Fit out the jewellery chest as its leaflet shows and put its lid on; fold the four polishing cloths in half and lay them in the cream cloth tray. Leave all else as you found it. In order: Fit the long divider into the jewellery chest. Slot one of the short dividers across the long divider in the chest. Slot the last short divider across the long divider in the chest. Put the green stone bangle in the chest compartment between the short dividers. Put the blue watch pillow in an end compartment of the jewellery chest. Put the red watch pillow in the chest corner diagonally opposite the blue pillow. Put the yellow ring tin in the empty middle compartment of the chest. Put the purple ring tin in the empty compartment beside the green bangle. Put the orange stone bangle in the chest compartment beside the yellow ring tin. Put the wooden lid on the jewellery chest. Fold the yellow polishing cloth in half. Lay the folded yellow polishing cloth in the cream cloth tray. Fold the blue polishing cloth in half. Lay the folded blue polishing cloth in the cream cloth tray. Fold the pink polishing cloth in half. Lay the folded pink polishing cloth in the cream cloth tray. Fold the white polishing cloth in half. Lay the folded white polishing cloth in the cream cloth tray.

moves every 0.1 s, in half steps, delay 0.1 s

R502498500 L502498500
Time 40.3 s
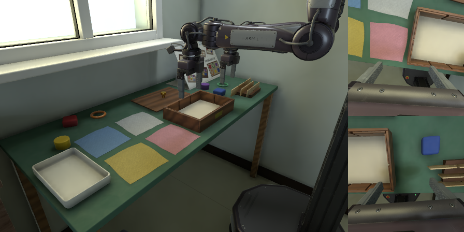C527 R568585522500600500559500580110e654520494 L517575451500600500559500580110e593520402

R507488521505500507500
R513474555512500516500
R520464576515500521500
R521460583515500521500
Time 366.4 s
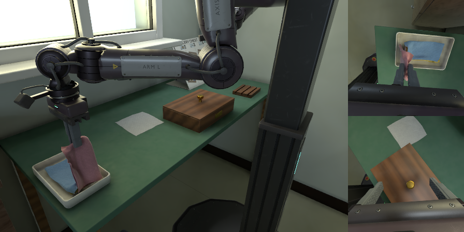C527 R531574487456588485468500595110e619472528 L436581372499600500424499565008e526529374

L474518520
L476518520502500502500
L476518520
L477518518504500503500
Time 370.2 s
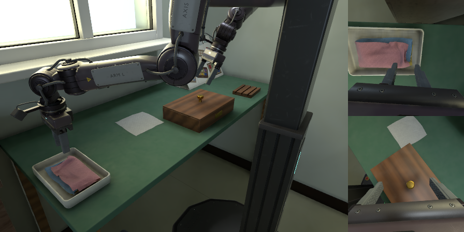C527 R531574487456588485468500595110e619471528 L414598395497600503431496572040e505529381

L508494501
hold
hold
hold
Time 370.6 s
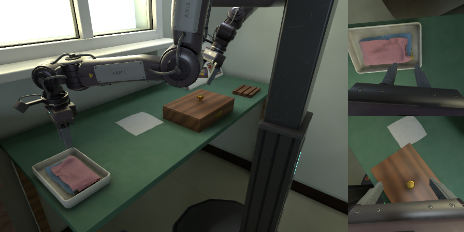C527 R531574487456588485468500595110e619471528 L417596397498600502436497577040e506530380

hold
L513498522500514500500
L525498545500530500500
L532500552498536500500
L532500550498534500500
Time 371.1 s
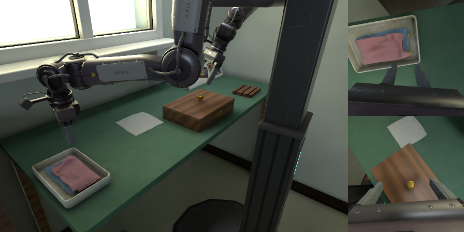C527 R531574487456588485468500595110e619471528 L419596402498600502445497584040e507530380

L530498550500534500500
L530498552500536500500
L532500552498536500500
L530500550498534500500
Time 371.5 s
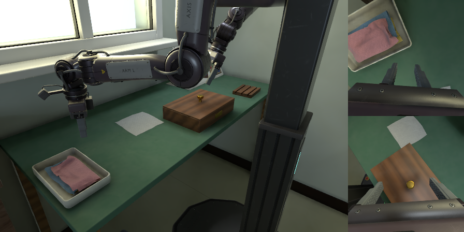C527 R531574487456588485468500595110e619471528 L426596413499600501470498595040e510530378

L530498550500534498500
L530498550500534498500
L530500552500534500500
L530502550498534500500
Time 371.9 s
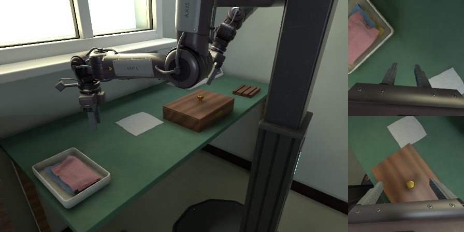C527 R531574487456588485468500595110e619471528 L433596425500600500496500600040e510530378

L530504550500536500500
L528506549500536500500
L530508550500534500500
L531510548502534500500
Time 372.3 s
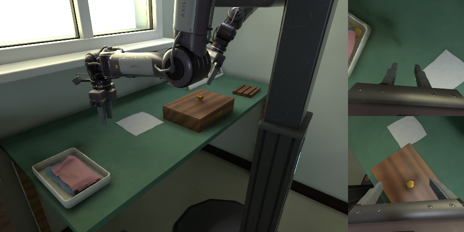C527 R531574487456588485468500595110e619471528 L438596435500600500519500598040e508530379

L531510548502534498500
L531510548500534498500
L531510548500534500500
L531510548502534500500
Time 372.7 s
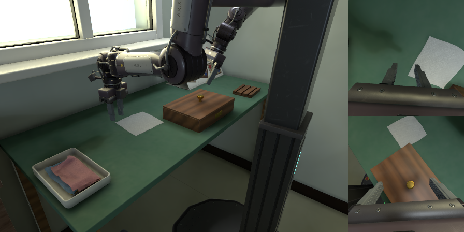C527 R531574487456588485468500595110e619471528 L446599447500600500547500588040e506529382

L531508548502536500500
L527508545500532500500
L516504527500520500500
hold
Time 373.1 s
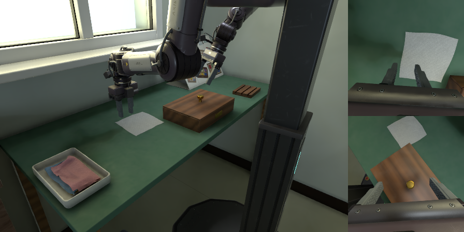C527 R531574487456588485468500595110e619471528 L452601458500600500568501573040e503529385

hold
hold
hold
hold
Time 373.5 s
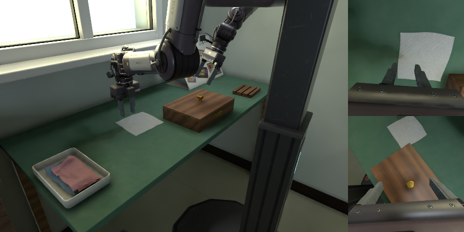C527 R531574487456588485468500595110e619471528 L453602459500600500571500571040e503529386

Le490498500
L500500498e478496498
Le472496497
Le471494501
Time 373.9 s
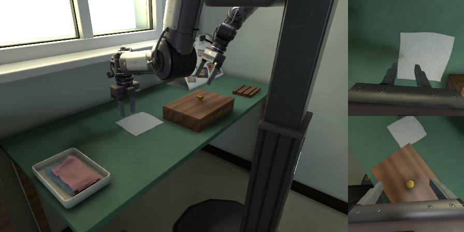C527 R531574487456588485468500595110e619471528 L453602459500600500570501571040e501528385

Le467494503
Le463492504
L500498498e461488504
Le459486505
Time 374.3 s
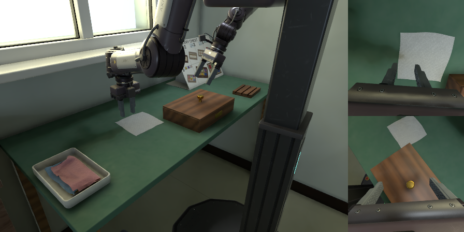C527 R531574487456588485468500595110e619472528 L453602459499600500570501571040e494527385

Le452484506
Le450480506
L500498498e448476506
Le446474507
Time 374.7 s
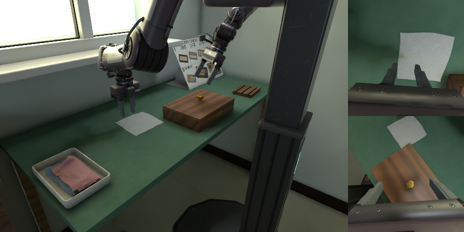C527 R531574487456588485468500595110e619471528 L453602460499600500571501571040e484524385

Le446470507
Le446466507
Le448464510
Le452464510
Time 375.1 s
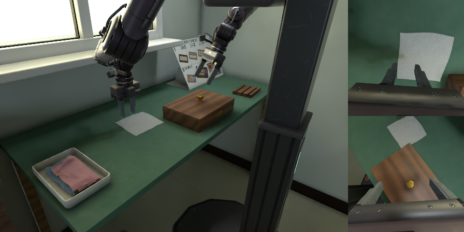C527 R531574487456588485468500595110e619471528 L453602460499600500570501571040e473517386

Le464470510
hold
hold
L503500496
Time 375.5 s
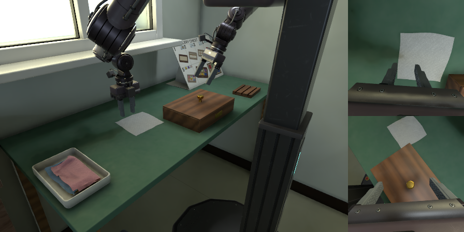C527 R531574487456588485468500595110e619471528 L453602460500600500570500571040e465512387

hold
L500500498
L500522498
L504552499
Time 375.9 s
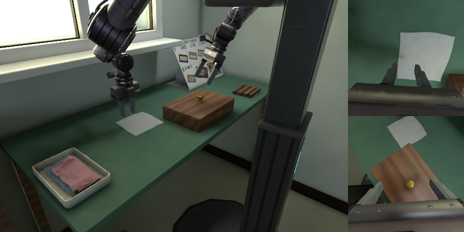C527 R531574487456588485468500595110e619471528 L453602460500600500570500571040e466512387

L505556497
L502540498
L500528498
L500520498
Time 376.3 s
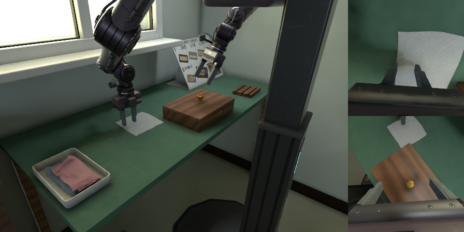C527 R531574487456588485468500595110e619471528 L453613459500600500570500571040e468513390

L500512498
L501510496
L500506498
L500504498
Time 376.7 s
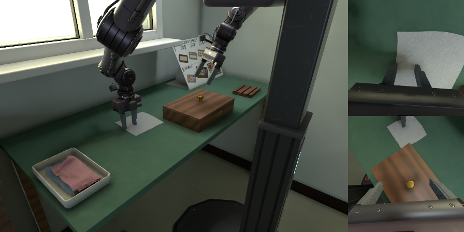C527 R531574487456588485468500595110e619471528 L453617459500600500570500571040e469514392

L500502498
L500502498
L500504498500500500493
hold
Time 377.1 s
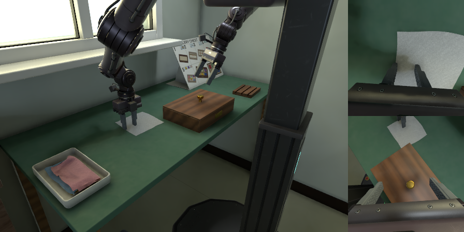C527 R531574487456588485468500595110e619471528 L453617459500600500570500571040e469514392

L500504498502500500493
hold
hold
L502504498500500498500
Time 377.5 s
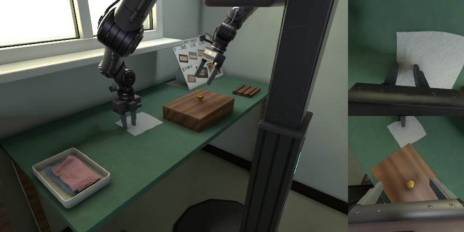C527 R531574487456588485468500595110e619471528 L453617459499600500570500571034e469514392

L502504498500500498494
hold
hold
hold
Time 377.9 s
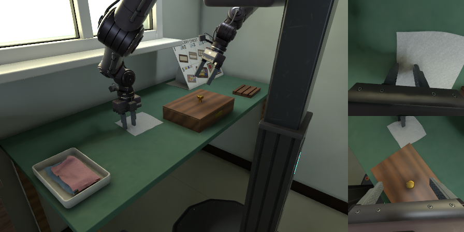C527 R531574487456588485468500595110e619471528 L453617459500600500570500571034e469514392

hold
hold
L502504498500500500494
hold
hold
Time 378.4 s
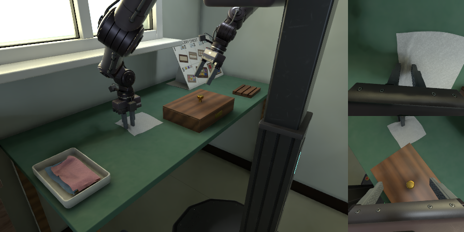C527 R531574487456588485468500595110e619471528 L453617459500600500570500571024e469514392

hold
L503504496502500498494
hold
L503504496500500500500
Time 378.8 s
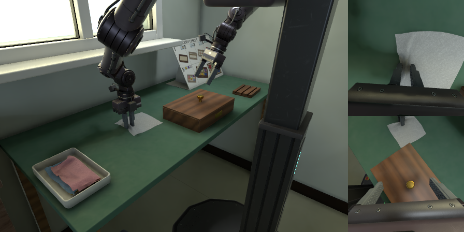C527 R531574487456588485468500595110e619471528 L453617459500600500570500571018e469514392

hold
L503504496500500500495
hold
hold
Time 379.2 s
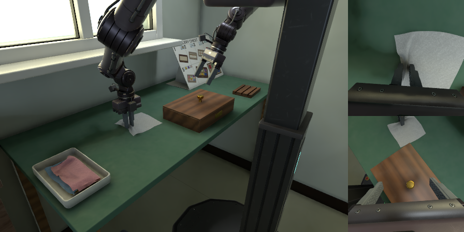C527 R531574487456588485468500595110e619471528 L453617459500600500570500571015e469514392

hold
L504504499500500498493
L504504499500500498493
L504504499
hold
